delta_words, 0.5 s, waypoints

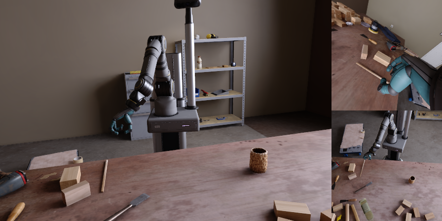R -198 315 893, 3 96 -29, -99 -1 -15, 13, tips 14 22 90, 14 57 92, 6 37 62. Camera 477, -1 24 97, 100 6 0

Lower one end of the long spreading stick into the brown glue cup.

R left 88 down 135 near 24 tipaway 12 ccw 1 tipleft 1 open 1t500499500i499500500m500500500
